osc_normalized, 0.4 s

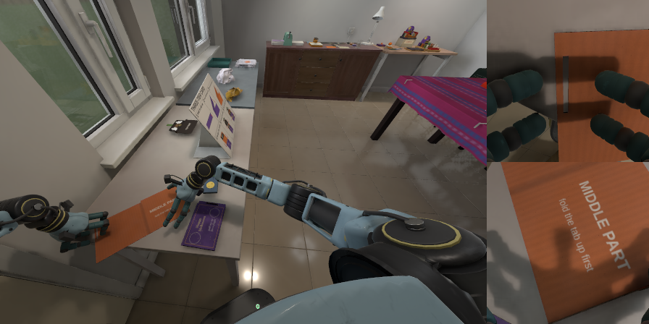R 509 77 34, 7 72 -69, 98 -17 -8, 112, tips 19 -79 124, 19 79 123, -19 76 125, -19 -79 124. L 527 330 -3, 3 -18 -98, 17 -97 18, 32, tips 19 25 109, 19 -24 109, -19 -24 109, -19 25 110. Base. Head -25 46. Camera 127 -33 573, 63 -29 -72, -42 -91 0

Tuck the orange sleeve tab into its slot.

[-0.010, 0.047, -0.015, 0.034, 0.003, 0.001, -1.00, 0.000, 0.000, 0.000, 0.000, 0.000, 0.000, 0.000, 0.003, -0.006, 0.000, 0.000, 0.000, -0.003, -0.005, 0.012, -0.154, -0.030, 0.000, 0.40, 0.000, 0.000, 0.000, 0.000, -0.008, -0.003, 0.000, 0.000, 0.000, 0.000, 0.000, 0.000, 0.000, 0.000, 0.000, 0.000, 0.000]
